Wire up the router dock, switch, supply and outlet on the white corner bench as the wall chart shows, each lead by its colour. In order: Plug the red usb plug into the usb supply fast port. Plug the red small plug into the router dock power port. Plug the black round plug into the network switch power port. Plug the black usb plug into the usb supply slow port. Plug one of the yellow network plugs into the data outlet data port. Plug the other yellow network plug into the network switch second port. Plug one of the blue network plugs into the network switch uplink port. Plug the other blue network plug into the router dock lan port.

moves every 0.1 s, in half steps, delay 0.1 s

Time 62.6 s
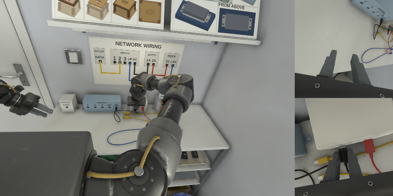C535 R494653433495592539599500511016e539568367 L391626378552578534581442509031e305546327

R498500520
hold
hold
hold
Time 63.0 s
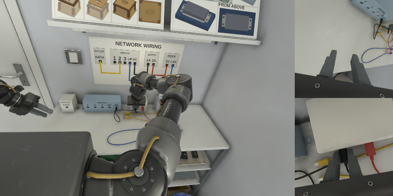C535 R494653434496592539599500512016e538568367 L391626377552578534581442509031e305546327

R500500507
R500500503502500501500
R500500500
R501500496500500500500
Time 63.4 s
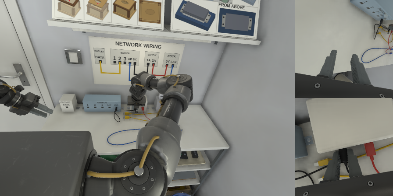C535 R494653434495592539599500512016e538568367 L391627378552578534581442509031e305546327

hold
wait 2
R500500497498500499511
hold
hold
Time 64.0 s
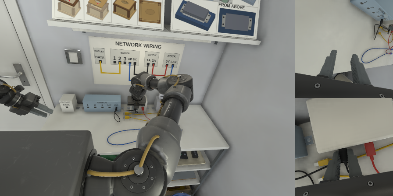C535 R494653434496592540599500512016e539568367 L391627378552578534581442509031e305546327

R500498497
hold
hold
hold
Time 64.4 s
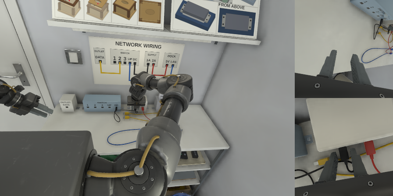C535 R494653433496592539599500512027e538568367 L391627378552578534581442509031e305546327

R501482491
R502464484500496500500
R497454476498474499500
R492462470496446495500
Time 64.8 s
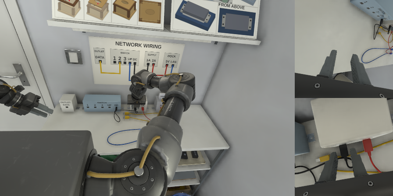C535 R494649432495592539599499514027e540566366 L391627378552578534581442509031e305546327

R489478475497426490500e522474486
R488496479497416488500e511476491
R486504482498412489500
R484506484501410488500
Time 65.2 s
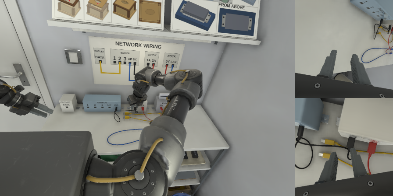C535 R492646427483594531579494561027e544560364 L391627378552578534581442509031e305546327

R487506483503412490500
R488506482505412489500
R490506483507410490500
R489506485509412491500
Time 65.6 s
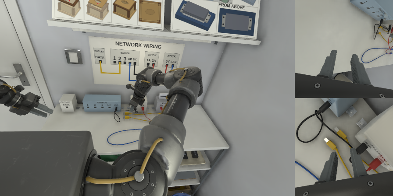C535 R489647423475595520530488595027e543558364 L391627378552578534581442509031e305546327

R490506486507426493500
R493504490505446496500
R497502493502470497500
hold
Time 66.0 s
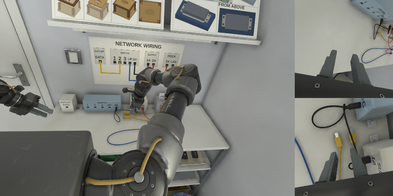C535 R488648421472595512484483597027e541557365 L391627378552578534581442509031e305546327

hold
hold
R502528501503504485497
R504554501505506469497
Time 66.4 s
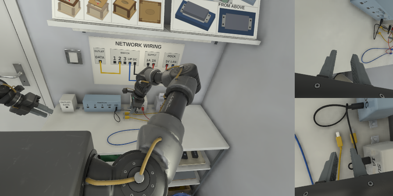C535 R488649421475596513482483597025e539557366 L391627378552578534581442509031e305546327

R503562500506506467500
R502550501505504476500e463530518
R503536500e480528510
R504528498e491524506
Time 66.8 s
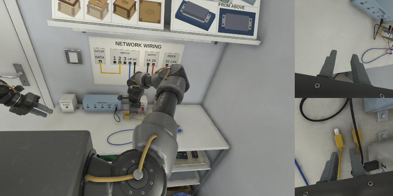C535 R488659421491598516482483597024e532560369 L391627378552578534581442509031e305546327

R503514500
R500506500
hold
hold
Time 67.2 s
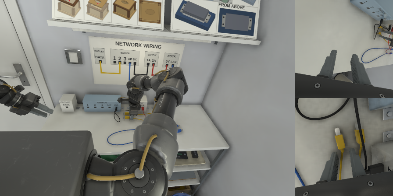C535 R489662421491598516482483597024e531563370 L391627378552578534581442509031e305546327

hold
R501500498500500500476
hold
hold
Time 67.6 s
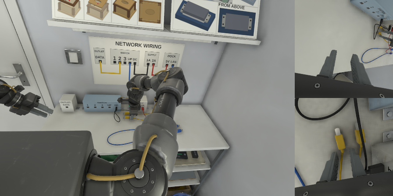C535 R489662421491598516482483597024e531563370 L391627378552578534581442509031e305546327

hold
hold
hold
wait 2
R500478500 L515496503502498501500
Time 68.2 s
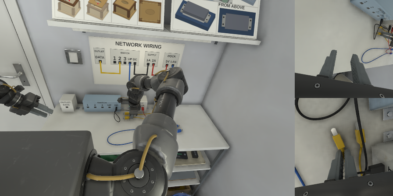C535 R489662421491598516482483597006e531563370 L391627378552578534581442509031e305546327

R495458497498504499500 L534492507503498502500
R481446482488522499500 L549488511503498502500
R465450460476542500500 L557486514503496502500
R448460446464556502500 L558484515506496502500
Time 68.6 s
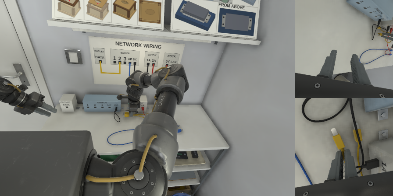C535 R487656419493599514488485598006e530559369 L397625379551579535582443509031e309545331

R440470440459562505500 L558486515506496502500e559476538
R435476439460564511500 L558486515506496502500e562474534
R435478439462566515500 L561484514506496502500
R434478441464566519500 L561484514
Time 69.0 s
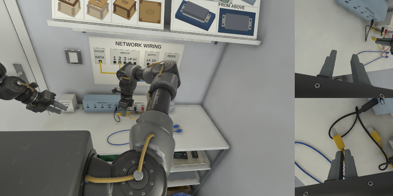C535 R476649408490599493528510596006e523558371 L408623382549578539582444510031e321540339

R433476442466566523500 L561484514505496503500
R430476443469566527500 L559488513505496503500
R431476445473564530500 L559492513506496502500
R430474450477564533500 L561502511504498501500e566492525
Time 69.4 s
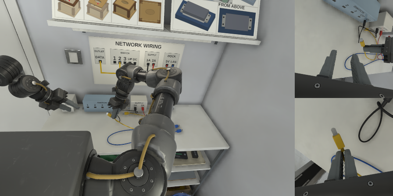C535 R463644397470593479563536569006e529564370 L420620385546577543583445510031e334537345

R429472452480566538500 L558512512504498501500
R431472455485566538500 L550526509
R434474458489564539500e572568458 L543540506502498501500
R444476465494554533500 L529540504
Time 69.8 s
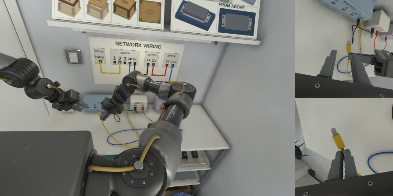C535 R449639387442580488574559531006e543577365 L432622388545576546583445510031e346537350

R457480474499540526500 L519530504
R476488485501524516500 L509516501
R490496493500510507500
R498498499
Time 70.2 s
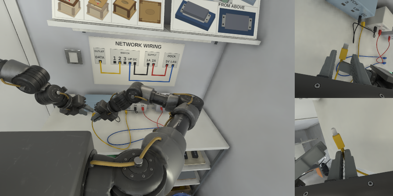C535 R440635382427568506568573508006e551586359 L436628388545577546583445510031e352542353

hold
hold
L506510502516498502500
L513520502529496504500
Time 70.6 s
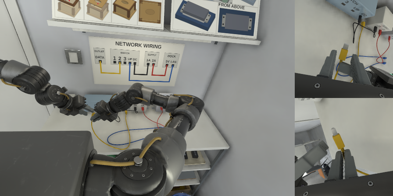C535 R440635382427568505568573508006e551586359 L436628388545576547583445510031e352542353

L516524502529496504500
L517520504520496502500
R500500500 L512518504512498501500
L508514503
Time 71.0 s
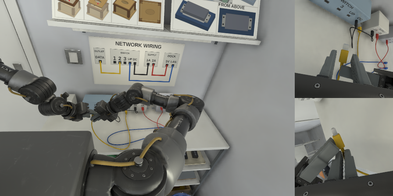C535 R441635382427568505568573508006e551586359 L440633389542568560584446503031e358547356

L504508501
hold
hold
L503502500500500500469
hold
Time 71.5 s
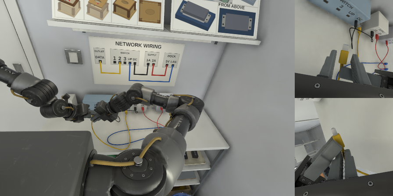C535 R441636382427568505568573508006e551586359 L440634390542567562584446502031e360549357

hold
hold
hold
hold
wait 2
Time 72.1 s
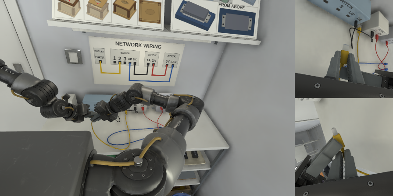C535 R441635382427568505568573508006e551586359 L440634390542567562584446502015e360549357

R497498500500500500526
hold
hold
L502502497
hold
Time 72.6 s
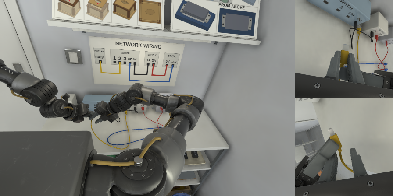C535 R441636382427568505569572507029e551586359 L440634390542567562584446502015e359549357

hold
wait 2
R513476499
R534458500503500500500 L500506500498500503500
R555448505509504494500 L471514509495500511500e491488496
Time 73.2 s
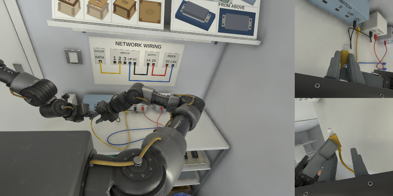C535 R443635382428569505569572507029e552586359 L440633390543566562583445502015e359548357

R566450511514508483500 L439522520492500519500e476486493
R566472515517512473500 L412520530489500522500e455482487
R552488520518514471500 L391518535486498527500e450478484
R531498515512510479500 L383518539485498528500e453478483
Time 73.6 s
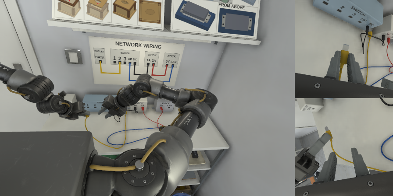C535 R455627384437576516577563510032e558576356 L428637394534575558590456505015e355546355

R515502506 L386518539485498528500e453492486
L389518538486498530500e455508490
L392522538486498530500e464508492
L402528538487498528500e484512498
